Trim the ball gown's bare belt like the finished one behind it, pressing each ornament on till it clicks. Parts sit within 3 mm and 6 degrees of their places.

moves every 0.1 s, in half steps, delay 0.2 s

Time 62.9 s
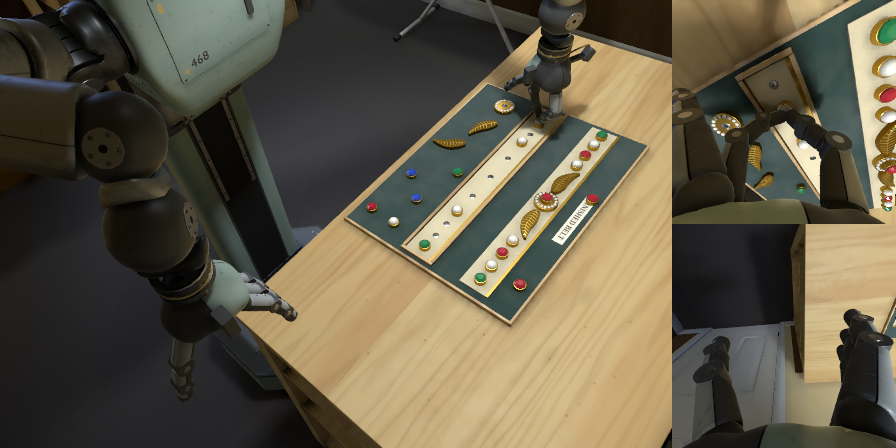C551 R448641318499600501569500572126t500425645i523574647m500574647r477574647e379550337 L581696464501600500529500404000t500510644i523402633m500497643r477398630e549593523

Lt500484492i500504503m500520491r500505504
L498534502t500477488i500507505m500530483r500506504
Lt500473484i500506505m500536477r500505503
L498532502t500473483i500501501m500536475r500501500
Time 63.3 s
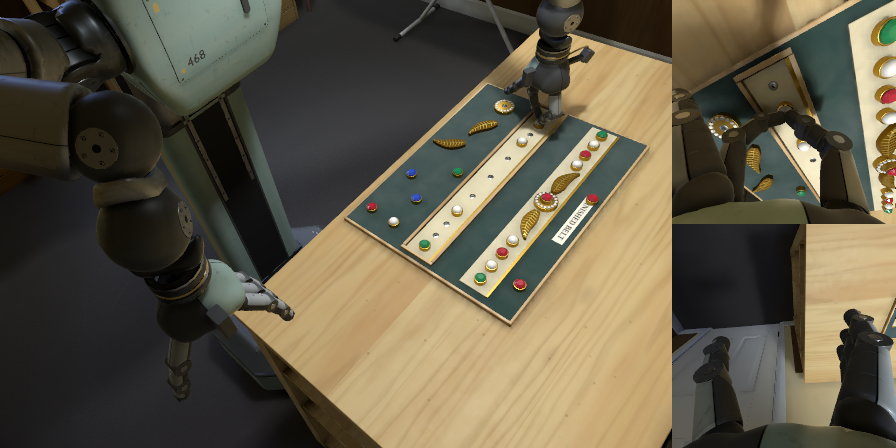C551 R447642318499600501569500572126t500425645i523574647m500574647r477574647e379550337 L581697464501600500529499404000t500510643i523404635m500495641r477405636e549594522

L497518505t500485491i500496497m500523488r500496497
L497502505t500508500i500492494m500494503r500489491
L497486505t500526503i500492494m500471507r500490492
L495474507t500526503i500494495m500468507r500492494
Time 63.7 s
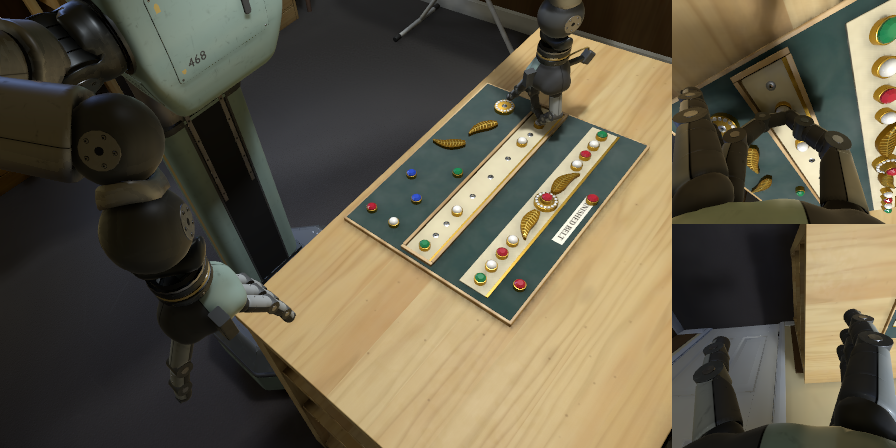C551 R448642318499600501569500572126t500425645i523574647m500574647r477574647e379550337 L581697463501600500528499404000t500509642i523407637m500498640r477411640e549594523

L488472511i500496496
L481480516i500496496r500495496
L477486525t500505500r500496496
L472490532r500496496
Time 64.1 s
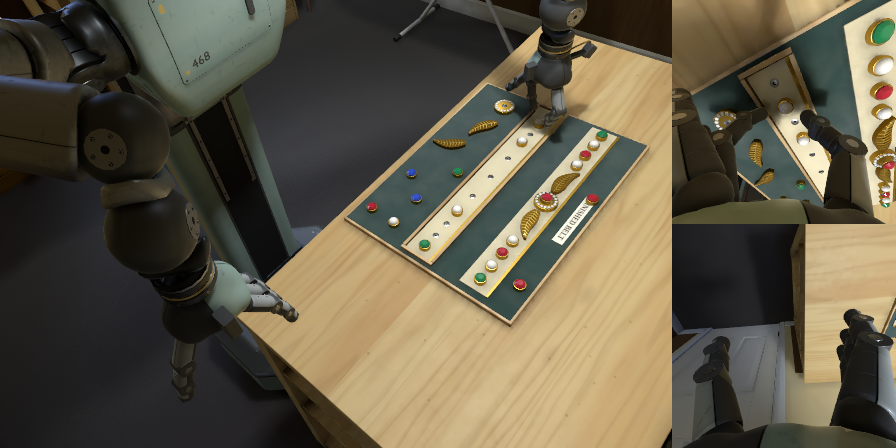C551 R448641318499600501569500572126t500425645i523574647m500574647r477574647e378550338 L580693465500600500528500404046t500532645i523401632m500468647r477403634e548593526

L469494537
L467498538r500493494
L467502538
L467506536
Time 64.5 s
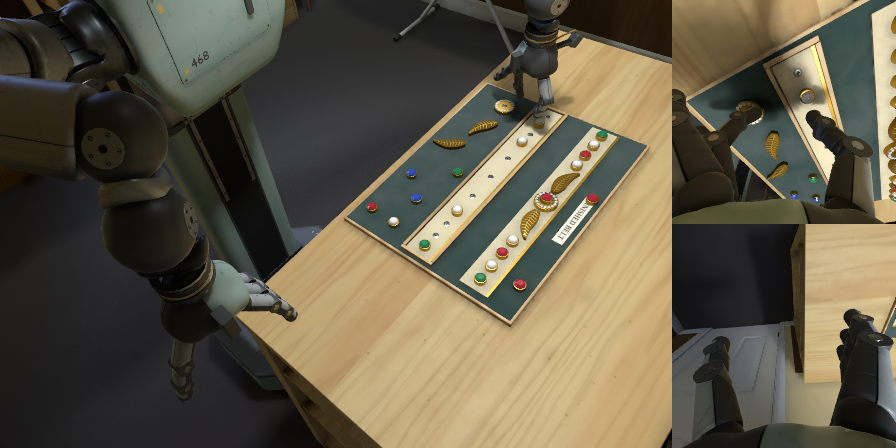C551 R448641318499600501569500572126t500425645i523574647m500574647r477574647e378550337 L574691472500600500529500404052t500536645i523398629m500466647r477403634e544594536

L472510530r500498498
L479512525
L485508515
L489504508
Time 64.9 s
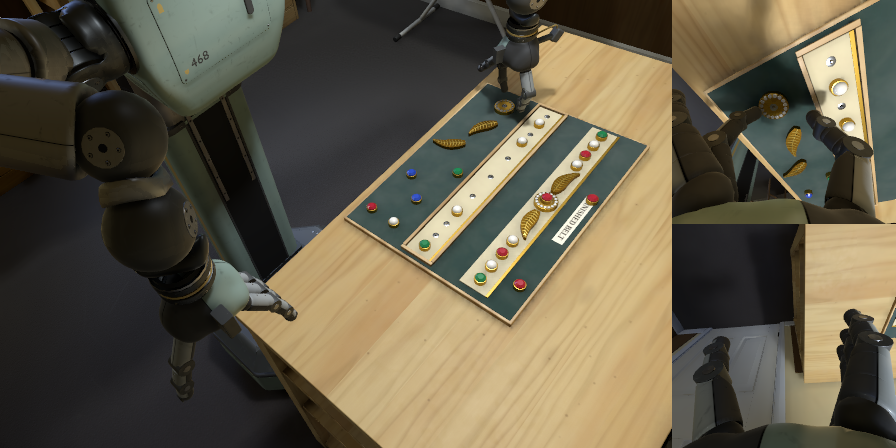C551 R448641318499600501569500572126t500425645i523574647m500574647r477574647e378550338 L568693479500600500529500404052t500536645i523398629m500466647r477397629e540596543

hold
hold
hold
hold
